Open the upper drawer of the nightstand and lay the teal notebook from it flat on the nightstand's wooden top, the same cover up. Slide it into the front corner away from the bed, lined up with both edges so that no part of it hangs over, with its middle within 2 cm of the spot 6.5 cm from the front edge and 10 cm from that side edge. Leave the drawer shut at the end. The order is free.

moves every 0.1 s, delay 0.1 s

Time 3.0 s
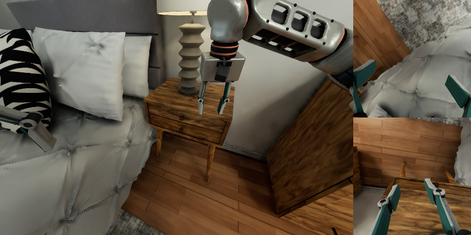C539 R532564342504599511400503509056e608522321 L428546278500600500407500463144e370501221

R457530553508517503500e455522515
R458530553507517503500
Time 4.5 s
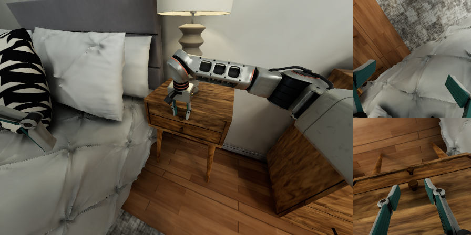C539 R511594373504597523408495539056e586539327 L428546278500600500407500463144e370501221

R503514506
R504521508
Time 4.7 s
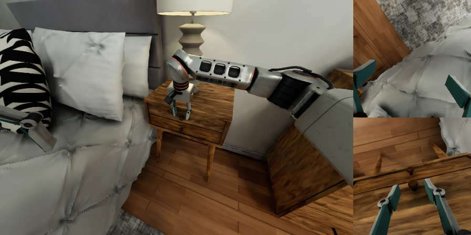C539 R511595374504597523408495539056e586540327 L428546278500600500407500463144e370501221

R504525508
R502524507
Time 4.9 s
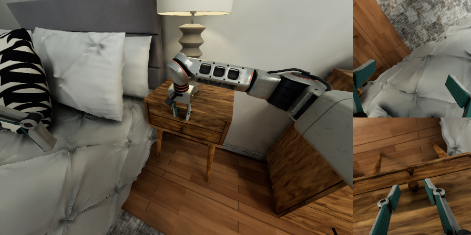C539 R512598375504597523408495539056e587542327 L428546278500600500407500463144e370501221

R502522506
hold
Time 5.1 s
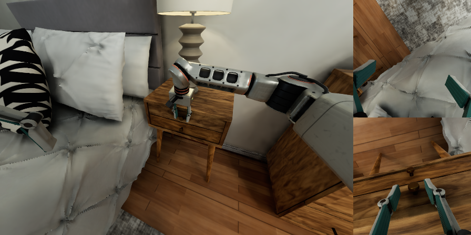C539 R512601376504597523408495539056e587543327 L428546278500600500407500463144e370501221

R500508502
hold
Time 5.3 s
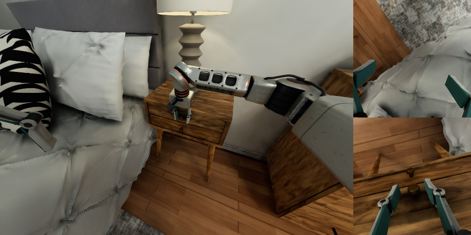C539 R512605376504597523408495539056e587545327 L428546278500600500407500463144e370501221

hold
hold
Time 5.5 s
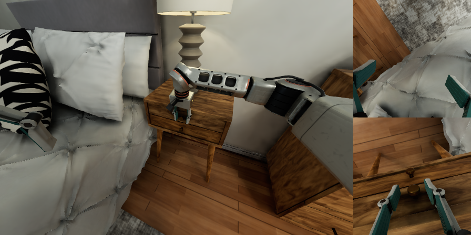C539 R512605377504597523408495539056e586545327 L428546278500600500407500463144e370501221

R500500500500500500460
R500500500500500500460
R500500500500500500460
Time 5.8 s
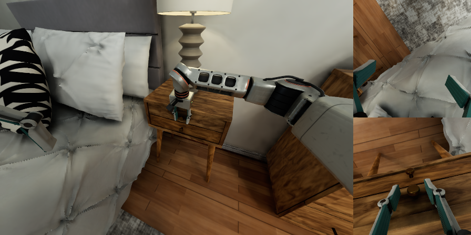C539 R512605377504597523408495539056e586545327 L428546278500600500407500463144e370501221

R500500500500500500460
R500500500500500500465
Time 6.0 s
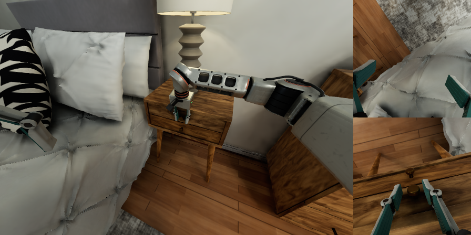C539 R512605377504597523408494538026e586545327 L428546278500600500407500463144e370501221

hold
R502500496
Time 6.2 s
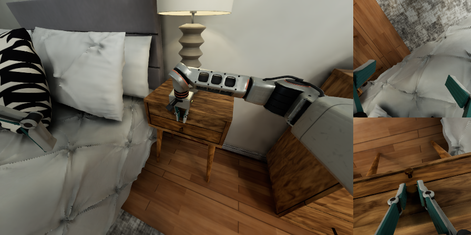C539 R512605377504597523408494538024e586545327 L428546278500600500407500463144e370501221

R500500491
R497500484
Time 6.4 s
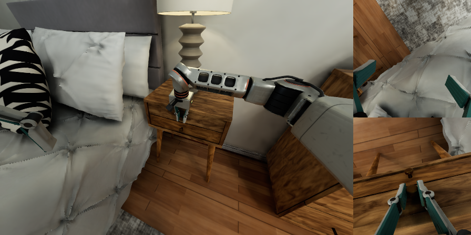C539 R512605377504597523408494538024e586545327 L428546278500600500407500463144e370501221

R493500476
R489500465
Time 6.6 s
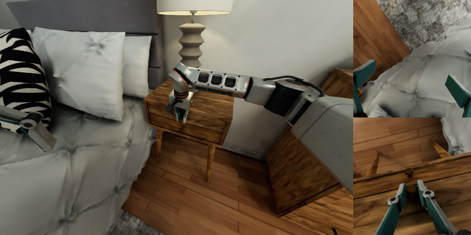C539 R511605375504597524408494538024e586545326 L428546278500600500407500463144e370501220

R485500457
R482500448e496495500
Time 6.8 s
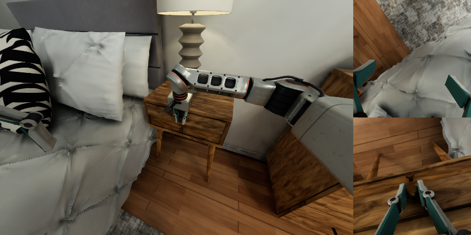C539 R509605371504597524408494539024e586545326 L428546278500600500407500463144e370501220

R480500443
R478500440
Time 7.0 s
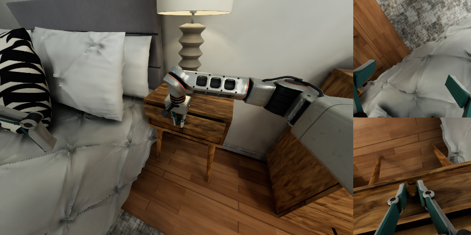C539 R506605364504597525408494539024e585544327 L428546278500600500407500463144e370501220

R478500438
R478500437
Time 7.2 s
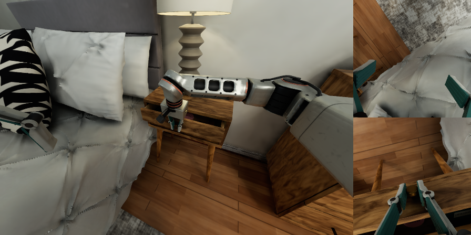C539 R503605356504597525408494539024e583544327 L428547279500600500407500463144e370501221

R478500437
R477500437e475493500
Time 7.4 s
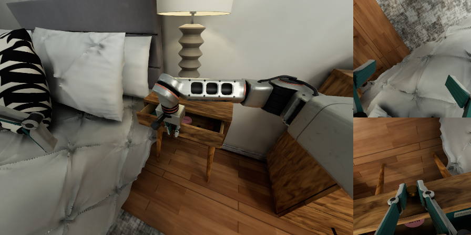C539 R499605347504597525408494539024e580544327 L428547279500600500407500463144e370501221

R478500438
R479500440
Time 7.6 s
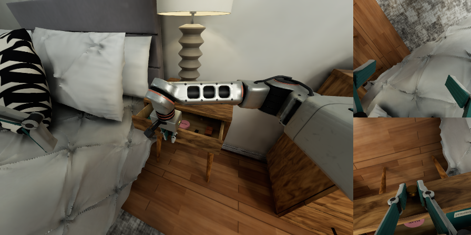C539 R495605339504597525408493540024e576543327 L428547279500600500407500463144e370501221

R481500444
R484500452
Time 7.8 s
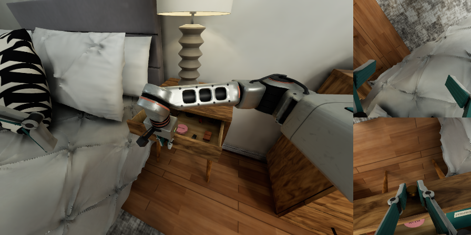C539 R492605332504597525408493540024e574542327 L428547279500600500407500463144e370501221

R488500462
R493500473
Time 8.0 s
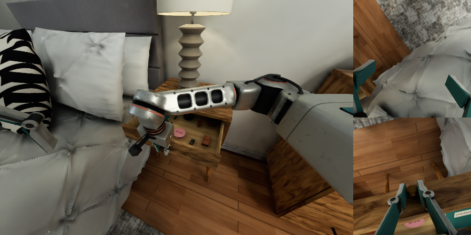C539 R489605325504597525408493540024e570542327 L428547279500600500407500463144e370501221

R497500482
hold
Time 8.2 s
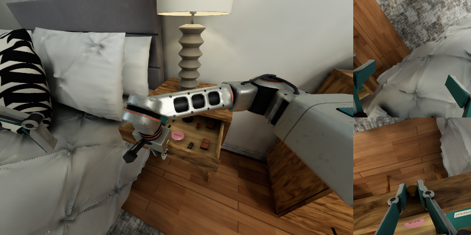C539 R487605321504597524408493540024e567542326 L428547279500600500407500463144e370501221

hold
R501500493498499499500
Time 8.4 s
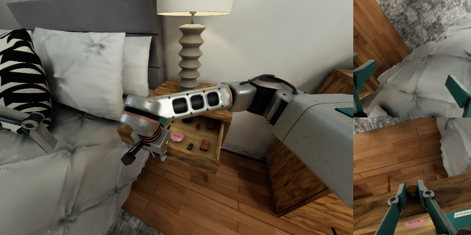C539 R487605320503597524408493540024e566542326 L428547279500600500407500463144e370501221

hold
hold
R500500500500500500500
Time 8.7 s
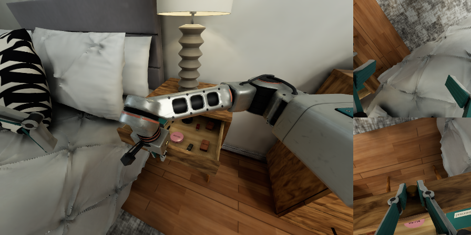C539 R487605320503597524408493540024e566542326 L428547279500600500407500463144e370501221

hold
hold
hold
R500500500500500500536
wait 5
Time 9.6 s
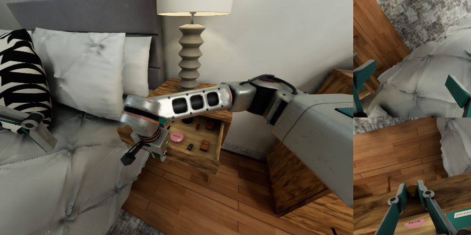C539 R487605320503597524408493540024e566542326 L428547279500600500407500463144e370501221

hold
hold
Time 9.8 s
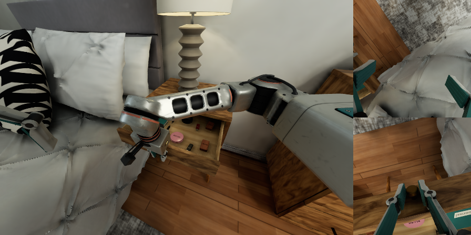C539 R487605320503597524408493539053e566542326 L428547279500600500407500463144e370501221

R500499500
R500494497498499499500
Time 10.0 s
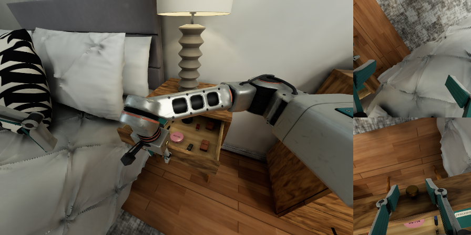C539 R487605320503597524408493540060e566542326 L428547279500600500407500463144e370501221

R501486494497499499500
R500472494496499499500
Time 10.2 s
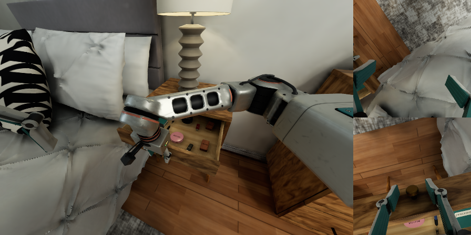C539 R487605319504597523408494539060e566541326 L428547279500600500407500463144e370501221

R500460496496500500540
R496454510494501501540
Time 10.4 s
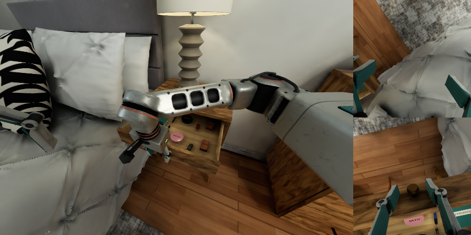C539 R487602318504598522408495539060e566540326 L428547279500600500407500463144e370501221

R491456525493501502540
R486469543491502502540e497486499
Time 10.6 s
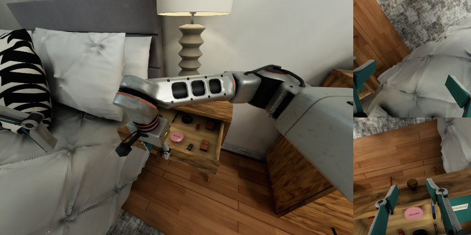C539 R486593320503598518408496539083e567533327 L428547279500600500407500463144e370501221

R482483555491501502531e491494498
R480495562492501501500e484500497
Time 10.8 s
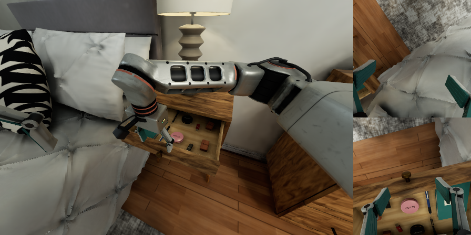C539 R484587327503599513409497541101e566532326 L428547279500600500407500463144e370502221

R479500566492501502500
R479504566493501502500
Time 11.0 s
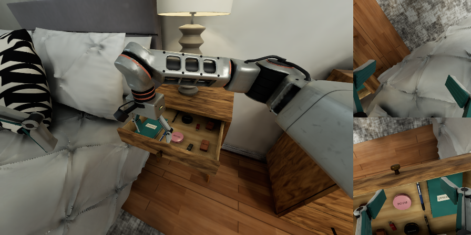C539 R481587337502600508409499541128e562532326 L428547279500600500407500463144e370502221

R479507567494501502500
R481513561496501502500
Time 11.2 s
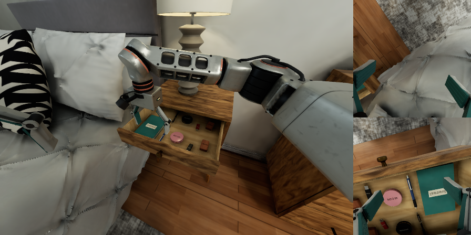C539 R478587347502600503409500542128e556531324 L428547279500600500407500463144e370502221

R483518554498501501500
R487520542
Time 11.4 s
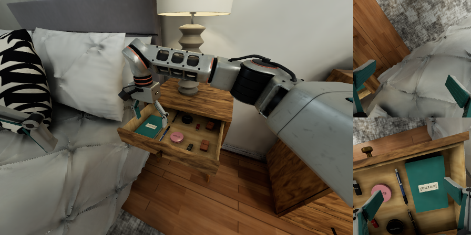C539 R475589357501600500409501542128e549532322 L428547279500600500407500463144e370501221

R491518531
R494512519
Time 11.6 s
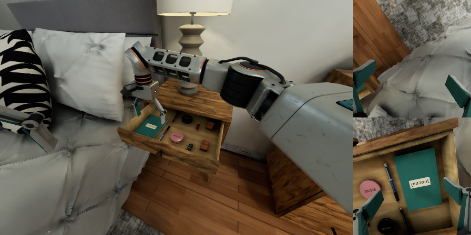C539 R473592363501600499410501543128e545532321 L428547279500600500407500463144e370501221

R497507510
hold
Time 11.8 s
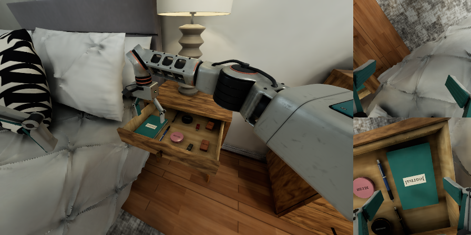C539 R472594367501600499410501543128e540534319 L428547279500600500407500463144e370501221

hold
hold
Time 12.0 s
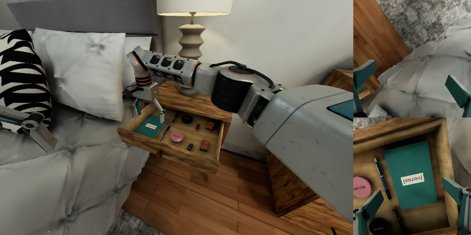C539 R472595367501600499410501543128e540534319 L428547279500600500407500463144e370502221

hold
R500506500500500500493
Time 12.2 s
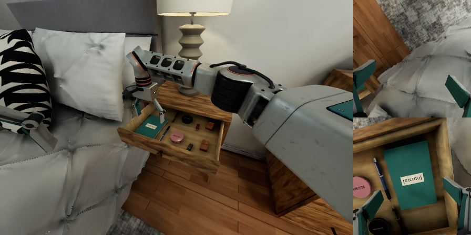C539 R472595367501600500410501543128e540534319 L428547279500600500407500463144e370502221

R501513499
R501521499
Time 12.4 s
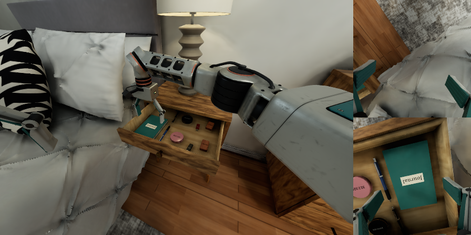C539 R472596367501600500410501543121e540535319 L428547279500600500407500463144e370502221

R502526499
R502527499
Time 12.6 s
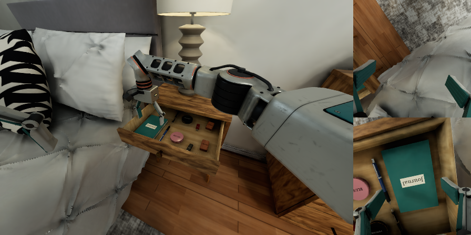C539 R472600367501600500410501543121e541537319 L428547279500600500407500463144e370502221

R501524499
R501520499
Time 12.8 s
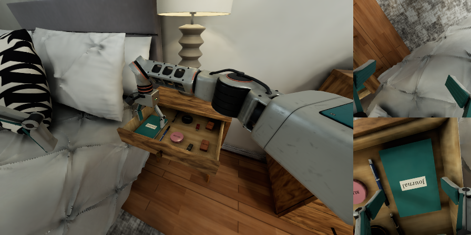C539 R472603367501600500410501543121e541538320 L428547279500600500407500463144e370502221

R500517499
R501515500
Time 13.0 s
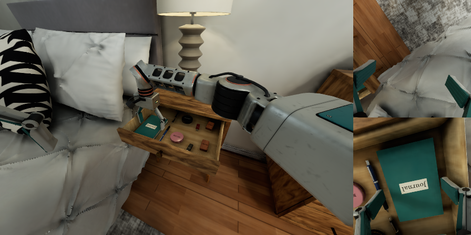C539 R472607367501600500409501543121e542541320 L428547279500600500407500463144e370502221

R501514499
hold
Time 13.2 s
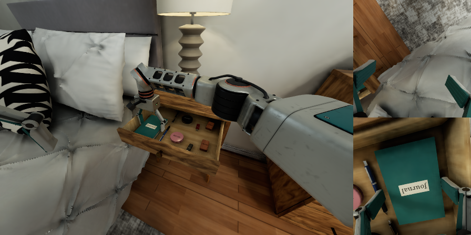C539 R472609367501600500410501543121e542542320 L428547279500600500407500463144e370502221

R501505500
hold
